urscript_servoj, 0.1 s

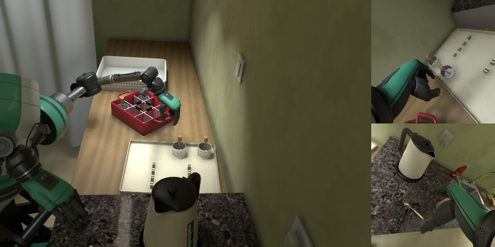R joints 136 59 -67 105 -91 105 -135, 500 -238 310, 0 0 -100, 100 0 0, 96, tips 15 -12 123, 21 106 124, 4 106 125, -13 107 122, -28 104 102. L joints -44 90 85 100 88 -75 8, 536 471 143, 0 1 -100, -100 3 0, 18, tips 15 -24 125, 15 -70 125, 6 -43 74, -10 -40 66, -21 -39 59. Torso joints 105. Base. Camera 880 -678 960, -19 80 -56, 96 28 8
servoj([2.3734, 1.0264, -1.1736, 1.8373, -1.5933, 1.8390, -2.3528]) # right
rq_move(0) # right
set_thumb([0.015, -0.012, 0.123]) # right
set_index([0.021, 0.106, 0.124]) # right
set_middle([0.004, 0.106, 0.125]) # right
set_ring([-0.013, 0.107, 0.122]) # right
set_little([-0.028, 0.104, 0.102]) # right
servoj([-0.7687, 1.5671, 1.4909, 1.7464, 1.5334, -1.3166, 0.1473]) # left
rq_move(208) # left
set_thumb([0.015, -0.024, 0.125]) # left
set_index([0.015, -0.070, 0.125]) # left
set_middle([0.006, -0.043, 0.074]) # left
set_ring([-0.010, -0.040, 0.066]) # left
set_little([-0.021, -0.039, 0.059]) # left
set_torso([0.105])
set_base([0.000, 0.000, 0.0000])

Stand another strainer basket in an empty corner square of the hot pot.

servoj([-0.7843, 1.7033, 1.4424, 1.6623, 1.5050, -1.2526, 0.2413]) # left
set_thumb([0.015, -0.024, 0.124]) # left
set_index([0.015, -0.069, 0.125]) # left
set_middle([0.006, -0.044, 0.073]) # left
set_little([-0.021, -0.039, 0.058]) # left
set_base([0.000, 0.000, -0.0001])
